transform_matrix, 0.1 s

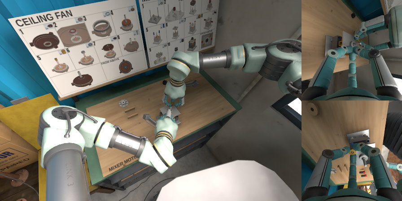R 530 -43 126, 0 0 -100, -87 50 0, 13, tips 0 -13 146, 17 0 146, -9 10 145. L 461 1 138, 77 -40 -50, 44 -23 87, 0, tips 0 10 146, 7 -1 146, -6 -1 145. Base. Camera 185 145 683, 56 -13 -82, -24 -97 -1
right matrix: -0.496 -0.868 -0.003 0.530 -0.868 0.496 -0.001 -0.043 0.002 0.002 -1.000 0.126; gripper: 0.013; thumb: 0.000 -0.013 0.146; index: 0.017 0.000 0.146; middle: -0.009 0.010 0.145
left matrix: 0.460 0.442 0.770 0.461 0.888 -0.227 -0.400 0.001 -0.001 0.868 -0.497 0.138; gripper: 0.000; thumb: 0.000 0.010 0.146; index: 0.007 -0.001 0.146; middle: -0.006 -0.001 0.145
base: 0.000 0.000 0.000

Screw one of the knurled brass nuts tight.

right matrix: -0.626 -0.780 -0.011 0.528 -0.780 0.626 0.005 -0.043 0.003 0.011 -1.000 0.126; gripper: 0.000; thumb: 0.001 0.003 0.137; index: -0.013 0.003 0.131; middle: 0.005 -0.008 0.133
left matrix: 0.458 0.448 0.768 0.461 0.889 -0.231 -0.396 0.002 0.000 0.864 -0.504 0.134; thumb: 0.000 0.007 0.144; index: 0.004 -0.003 0.144; middle: -0.003 -0.006 0.145
